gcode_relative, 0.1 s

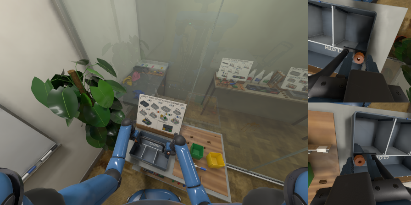R 401 -112 171, 6 18 -98, 8 98 18, 36. L 499 148 172, -6 -17 -98, 35 92 -18, 36. Base. Camera 112 0 994, 71 0 -71, 0 -100 0

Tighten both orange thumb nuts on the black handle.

T1 G91 G1 X0.0 Y0.0 Z0.0 A0.0 B0.0 C0.3 S35.8
